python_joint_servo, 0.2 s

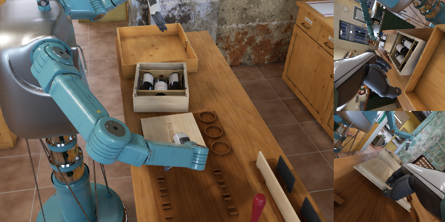R joints 55 68 -79 76 148 -64 -108, 410 -334 51, 4 35 -93, 11 93 35, 10, tips 15 35 124, 21 60 126, 4 61 125. L joints 59 46 -23 75 94 -96 -98, 542 324 242, 45 -13 -88, 28 96 0, 62, tips 15 -8 124, 21 -85 125, 4 -85 125. Torso joints 375. Base. Camera 118 -1172 924, 23 76 -61, 96 -28 0
right.servo_j([0.966, 1.186, -1.375, 1.323, 2.575, -1.109, -1.883])
right.gripper.move(0.010)
right.move_thumb(0.015, 0.035, 0.124)
right.move_index(0.021, 0.060, 0.126)
right.move_middle(0.004, 0.061, 0.125)
left.servo_j([1.026, 0.799, -0.403, 1.317, 1.646, -1.670, -1.703])
left.gripper.move(0.062)
left.move_thumb(0.015, -0.008, 0.124)
left.move_index(0.021, -0.085, 0.125)
left.move_middle(0.004, -0.085, 0.125)
torso.move(0.375)
base.move(0.000, 0.000, 0.000)

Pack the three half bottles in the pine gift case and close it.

right.servo_j([0.981, 1.218, -1.355, 1.365, 2.580, -1.122, -1.853])
right.gripper.move(0.000)
right.move_thumb(0.017, 0.053, 0.118)
right.move_index(0.020, 0.046, 0.121)
right.move_middle(0.004, 0.055, 0.123)
left.move_middle(0.004, -0.084, 0.125)
